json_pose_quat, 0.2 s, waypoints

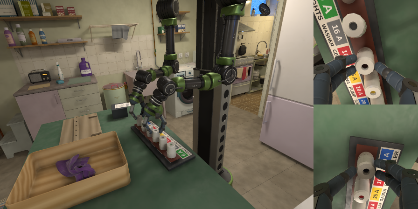R 463 -99 100, -1 1 -100, -99 -10 1, 31, tips 0 -25 146, 12 23 146, -12 23 147. L 492 102 99, -1 0 -100, 88 -47 -1, 31, tips 0 25 145, 12 -24 147, -12 -24 147. Base. Camera 902 685 529, -55 -74 -38, -78 62 -7
{"right": {"position": [0.463, -0.099, 0.100], "rotation": [0.000, 0.742, -0.671, -0.004], "gripper": 0.031, "thumb": [0.000, -0.025, 0.146], "index": [0.012, 0.023, 0.146], "middle": [-0.012, 0.023, 0.147]}, "left": {"position": [0.492, 0.102, 0.099], "rotation": [0.003, -0.858, -0.514, 0.002], "gripper": 0.031, "thumb": [0.000, 0.025, 0.145], "index": [0.012, -0.024, 0.147], "middle": [-0.012, -0.024, 0.147]}, "base": [0.000, 0.000, 0.000]}

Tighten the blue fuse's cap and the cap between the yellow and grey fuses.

{"right": {"position": [0.462, -0.099, 0.099], "rotation": [0.003, 0.574, -0.819, -0.004], "gripper": 0.015, "thumb": [0.000, -0.016, 0.142], "index": [0.012, 0.017, 0.144], "middle": [-0.012, 0.017, 0.145]}, "left": {"position": [0.491, 0.102, 0.097], "rotation": [0.004, -0.952, -0.307, 0.002], "gripper": 0.015, "thumb": [0.000, 0.016, 0.142], "index": [0.012, -0.017, 0.145], "middle": [-0.012, -0.017, 0.144]}}
